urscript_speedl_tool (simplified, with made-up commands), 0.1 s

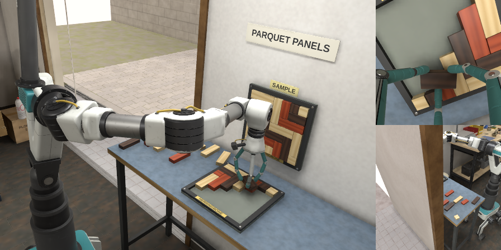R 264 737 989, 0 100 0, 16 0 99, 43, tips 0 -26 199, 23 13 199, -26 15 200. Base. Camera 797, 2 46 89, 100 -5 0

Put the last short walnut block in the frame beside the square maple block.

speedl(in_tool([-0.073, -0.091, 0.020, 0.02, 0.02, -0.90]), a=5)
rq_move(215)
set_thumb([0.000, 0.000, 0.000])
set_index([0.000, 0.000, 0.000])
set_middle([0.000, 0.000, 0.000])
set_base([0.000, 0.000, 0.00])
